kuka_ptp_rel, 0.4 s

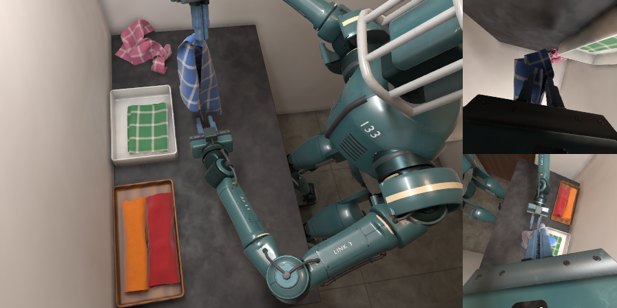R joints 102 45 -56 81 119 -109 -68, 452 -199 448, 0 54 -84, 85 45 28, 3. L joints 77 22 -98 93 -52 14 125, 454 -144 153, 8 -94 -35, 100 8 1, 24. Torso joints 324. Camera 511 372 1063, -12 -40 -91, -99 15 6

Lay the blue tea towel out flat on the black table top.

R: GRIP(6.0)
L: PTP_REL {A1 -0.39, A2 -2.08, A3 -0.18, A4 -1.86, A5 0.07, A6 -0.40, A7 -0.17}
L: GRIP(22.7)
